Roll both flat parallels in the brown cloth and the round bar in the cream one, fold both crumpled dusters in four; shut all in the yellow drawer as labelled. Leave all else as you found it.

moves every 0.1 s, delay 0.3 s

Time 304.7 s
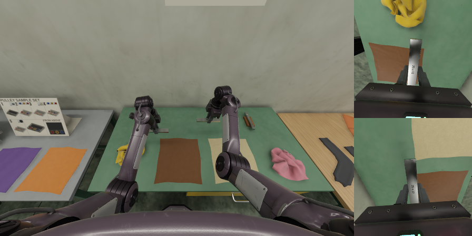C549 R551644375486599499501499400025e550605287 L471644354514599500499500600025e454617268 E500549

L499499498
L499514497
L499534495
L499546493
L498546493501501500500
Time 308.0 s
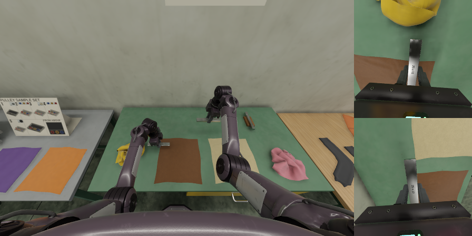C549 R551644374486599500501500400025e551609283 L472680351514599500500500600025e454620263 E500549

R504525467 L525500499
R503524470 L523501500
R502522472 L521502501
R501520473 L520501500
R502518474 L519501499e502493512
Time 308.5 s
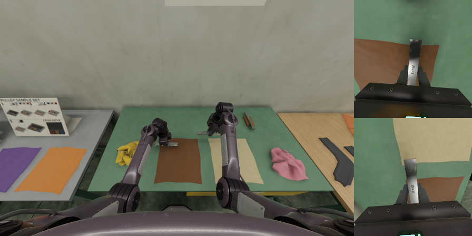C549 R554661354486599500501500400025e549619265 L488681352514599500500500600025e457618266 E500549

R502516476 L517501499e501492514
R502515479 L514503499e501493513
R501514481500499500500 L513503499
R501512483 L510502499
R500511484 L509502500
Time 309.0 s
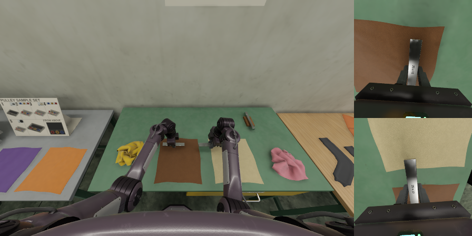C549 R555672342486599500501500400025e548623252 L498684352513599500500500600025e458615271 E500549

R500509486 L507503499
R500508488 L504503498
R499507490 L502504499
R499506491 L501506499
R499503493 L501505499
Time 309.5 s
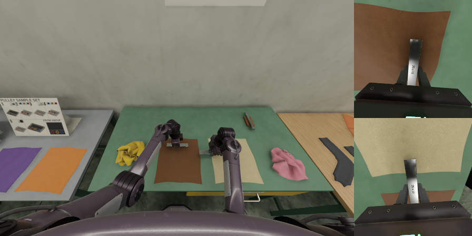C549 R556679334486599499501500400025e548624245 L503686353514599500501500600025e459614273 E500549

R499502495 L500505498500500499520
L500502498
L499500498
L499498499
hold
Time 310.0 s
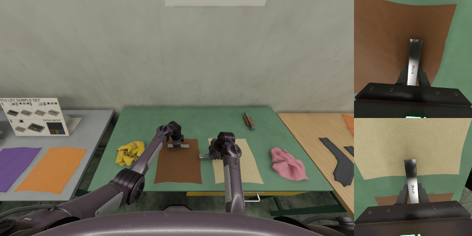C549 R555682331486599499501500400025e547624242 L504690353514599500501500600025e459613275 E500549

hold
hold
hold
R495499497 L497489499
R491499495 L495480500
R488499495 L493481501
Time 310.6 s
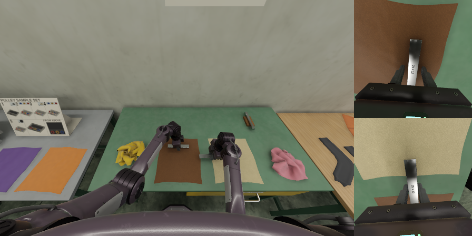C549 R555682331486599499501500400025e548624242 L504690353514599500501500600045e459613275 E500549

R486499496501500500500 L492486502500500500497
R483500497 L490492504500500501500
R481501498 L487498506500500502493
R477500498 L483501508500500502500
R473500498 L480503509500500503500
